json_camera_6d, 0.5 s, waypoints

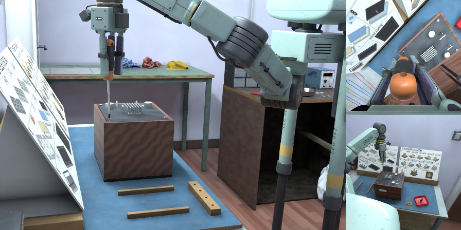R -158 -118 1040, -4 97 23, 45 -19 87, 29. Base. Camera 441, 4 -97 -24
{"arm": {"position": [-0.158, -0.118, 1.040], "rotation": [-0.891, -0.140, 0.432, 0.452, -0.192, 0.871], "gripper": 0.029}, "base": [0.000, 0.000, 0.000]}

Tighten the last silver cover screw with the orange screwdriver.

{"arm": {"position": [-0.159, -0.117, 1.039], "rotation": [-0.001, -0.236, 0.972, 0.999, 0.034, 0.010], "gripper": 0.000}, "base": [0.000, 0.000, 0.000]}
